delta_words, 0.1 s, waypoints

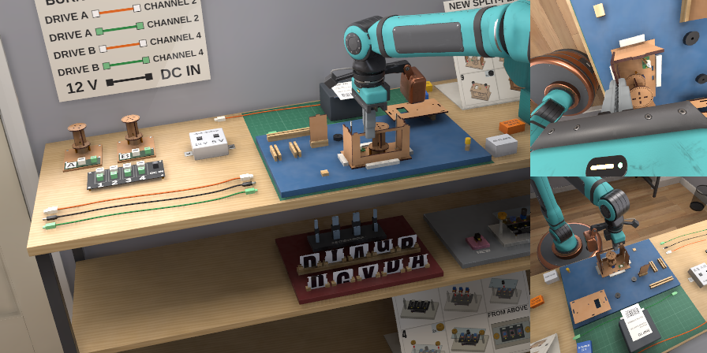R 182 704 1452, 0 100 0, -20 0 98, 3. Camera 808, -4 48 88, 100 8 0

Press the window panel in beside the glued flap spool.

R down 9 tipnear 1 close 3
